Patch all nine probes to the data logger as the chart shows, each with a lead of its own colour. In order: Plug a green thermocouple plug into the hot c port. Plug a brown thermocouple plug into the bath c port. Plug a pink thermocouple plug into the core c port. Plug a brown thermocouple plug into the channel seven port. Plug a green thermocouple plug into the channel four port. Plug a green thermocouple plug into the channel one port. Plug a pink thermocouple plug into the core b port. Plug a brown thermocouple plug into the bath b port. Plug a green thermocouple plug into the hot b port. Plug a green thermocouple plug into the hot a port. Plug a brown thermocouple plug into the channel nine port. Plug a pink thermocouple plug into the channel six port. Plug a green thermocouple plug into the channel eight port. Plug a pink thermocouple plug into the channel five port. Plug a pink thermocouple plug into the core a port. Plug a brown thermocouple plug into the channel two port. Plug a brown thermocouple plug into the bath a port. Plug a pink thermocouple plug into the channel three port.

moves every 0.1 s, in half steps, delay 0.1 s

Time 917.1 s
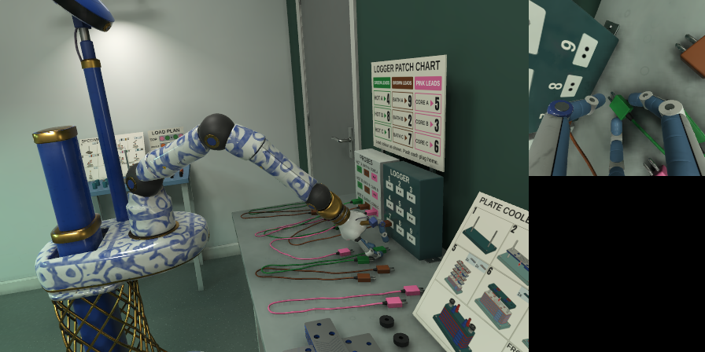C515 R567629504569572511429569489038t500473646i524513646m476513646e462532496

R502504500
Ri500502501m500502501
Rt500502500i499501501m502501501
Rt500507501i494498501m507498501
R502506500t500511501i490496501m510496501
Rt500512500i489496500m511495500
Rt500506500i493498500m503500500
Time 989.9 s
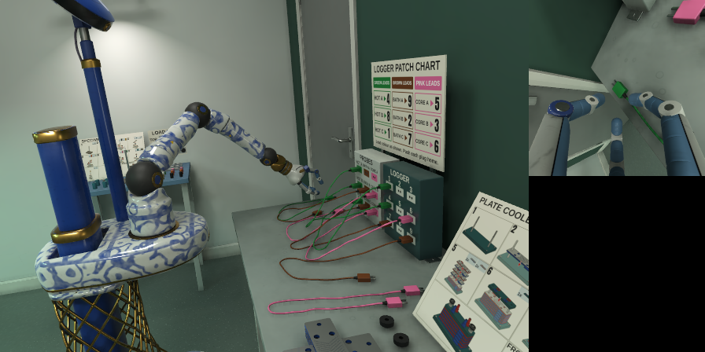C515 R541620629575565515437576488040t500472647i524514647m475514647e432531601

R544520513500506500500
R548522515500506498500
R538526511500504498500
R524528505502504498500
R512526504
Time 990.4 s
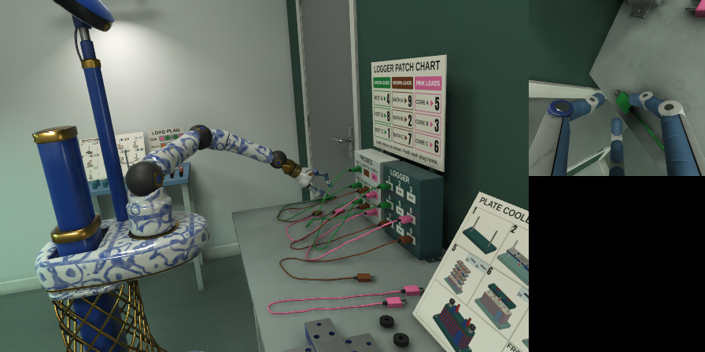C515 R552626631575565511436576490040t500472647i524514647m475514647e431554610

R506522502
R502514500500500500500
hold
hold
R502504500t500503500i498500500m503500500
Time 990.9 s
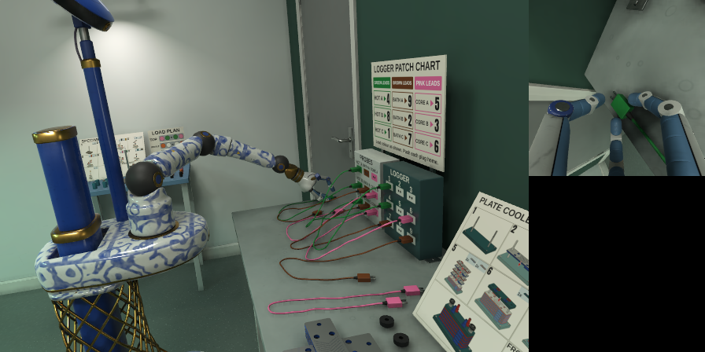C515 R553629631576564511436576491039t500472647i524513646m476513646e432557610

R502506500t500509500i493497500m507497500
R504508500t500512500i489495500m510495500
Rt500512500i489496500m511496500
R502504500t500506499i496500500m504500500
Rt500502499i495500498m505500498
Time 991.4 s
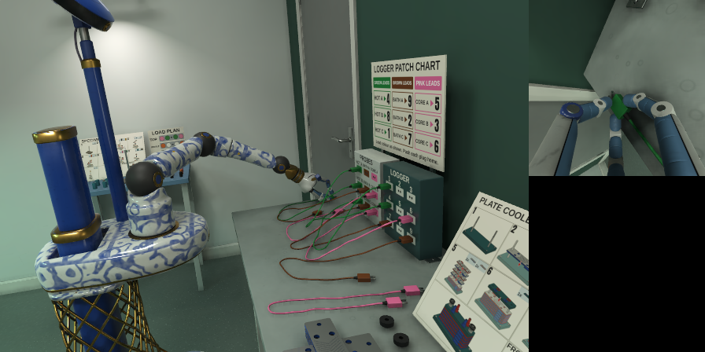C515 R553630632576564511436576491020t500486647i519508648m481508648e432558610

Rt500507496i486495493m514495493
R500500500t500515491i475489485m524489485
R500484498t500520487i468485478m531485478
R498462492t500514491m530488480
R501446474t500510494m531489480
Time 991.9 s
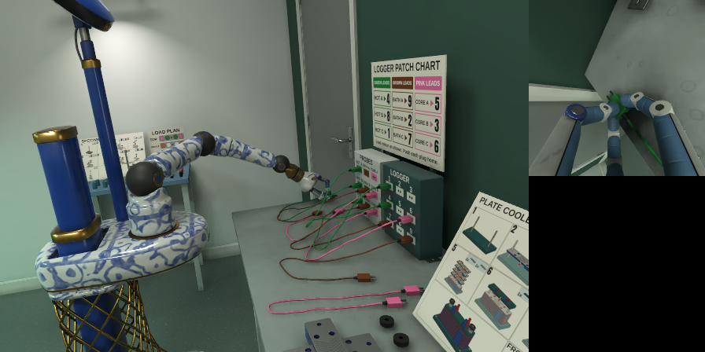C515 R553628631576564511436576491010t500496640i517504645m483504645e432557610

R505436454t500508496
R510430436500500500500t500508495e513412468
R512424428i469489479e515408458
R512424424t500508495e515412452
R512422422e511418448
